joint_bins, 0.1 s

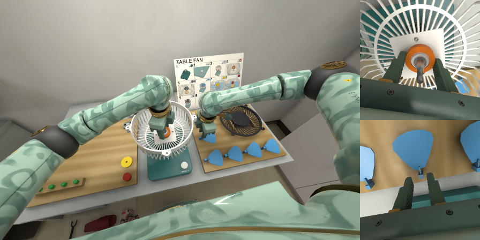R joints 92 43 -113 111 99 -79 5, 415 -193 856, 0 0 -100, -100 2 0, 26. L joints 70 9 -72 98 115 -135 -163, 414 -12 944, -1 0 -100, 91 -42 -1, 49. Torso joints 337. Base. Camera 140 -17 1366, 59 -13 -79, -22 -98 0

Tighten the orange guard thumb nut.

128 128 128 128 128 128 128 59 128 128 128 128 128 128 128 145 128 128 128 128
